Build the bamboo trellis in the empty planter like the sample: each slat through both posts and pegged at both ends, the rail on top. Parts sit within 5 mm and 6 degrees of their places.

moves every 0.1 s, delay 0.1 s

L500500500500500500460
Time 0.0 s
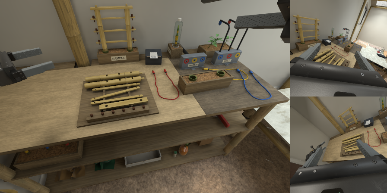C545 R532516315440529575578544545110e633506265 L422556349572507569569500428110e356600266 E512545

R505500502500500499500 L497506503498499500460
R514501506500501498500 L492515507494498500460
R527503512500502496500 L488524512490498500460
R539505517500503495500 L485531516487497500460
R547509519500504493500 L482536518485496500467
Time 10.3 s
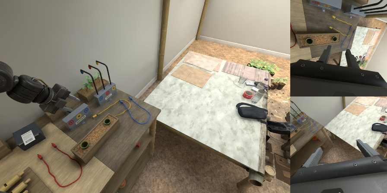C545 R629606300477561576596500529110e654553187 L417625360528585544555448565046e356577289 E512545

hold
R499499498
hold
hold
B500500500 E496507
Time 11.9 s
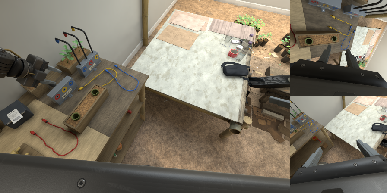C558 R619602318468561572591500541110e657549208 L401620351522585547547448571046e349573273 E505557

L488508484496492502500e493484491
L481512475495487504500e491479487
L476515469494484505500e491480485
L474517465493483505500
L474518464492483505500
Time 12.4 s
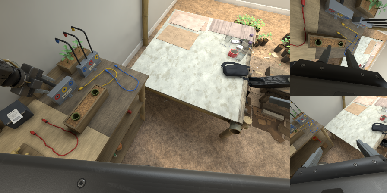C558 R619602318468561572591500541110e657549208 L393626340508590543534457583046e346566268 E505557

L474518465492482505500
L474518466492482505500e498491494
L474518465491482505500e498491496
L473517464491482506500e497496495
L474517463492483506500e499496496
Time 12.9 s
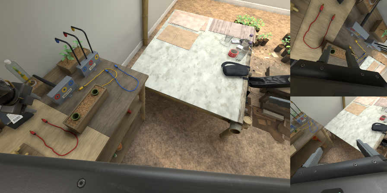C558 R619602318468561572591500541110e657549208 L380635322488595529508472596046e344560263 E505557

L475517463492483505500e498493495
L474517464492482505500e498492497
L475517463492482505500e499493499
L475516463492482506500e498495499
L475516463492482506500e499498499
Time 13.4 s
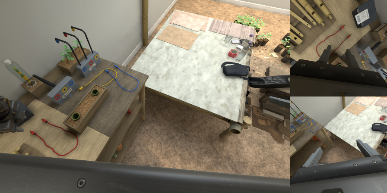C558 R619602318468561572591500541110e657549208 L367644303473596510480484597046e343557260 E505557

L475517462491482506500e499499499
L476517462491482505500e499501498
L476516463492483505500e498502497
L476516463492483505500e499502497
L476516462492482505500
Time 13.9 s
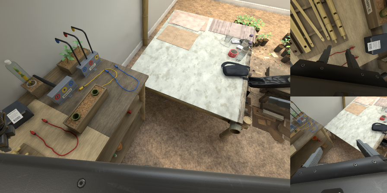C558 R619602318468561572591500541110e657549208 L354653284465593486451494587046e343556259 E505557

L477515463492482505500
L477515464492482506500
L478515463492482506500
L478515464493483505500
L478516463492483505500
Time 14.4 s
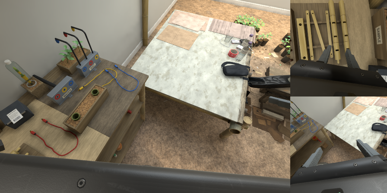C558 R619602318468561572591500541110e657549208 L342661264465585462426500567046e343558258 E505557

L478515464492483505500
L479516464493483505500
L483522471495487504500
L488528480497492502500
L494526488
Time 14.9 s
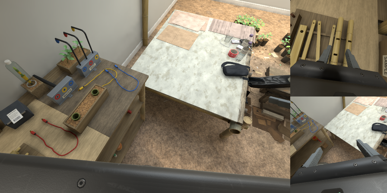C558 R619602318468561572591500541110e657549208 L332671247471577443411500545046e344563260 E505557

L497518494
L499509497500500500500
hold
hold
hold
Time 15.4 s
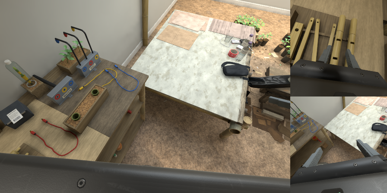C558 R619602318468561572591500541110e657549208 L331677245472577442410500543046e345568263 E505557

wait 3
L498507495
L496514490
L495518486
L494519485
L494518486
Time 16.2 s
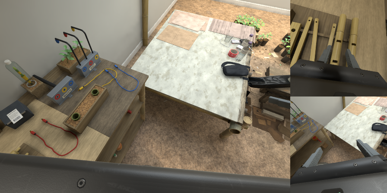C558 R619602318468561572591500541110e657549208 L329682241472577442410500543046e346571263 E505557

L495516487
L496514489
L496511491
L497506495
hold
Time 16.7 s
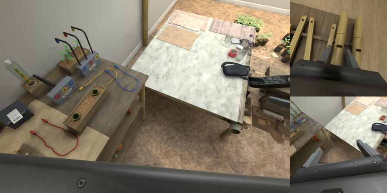C558 R619602318468561572591500541110e657549208 L327690235472577442410500543046e347577263 E505557

hold
L500500500500500500460
L500500500500500500460
L500500500500500500460
hold
L500500500500500500467
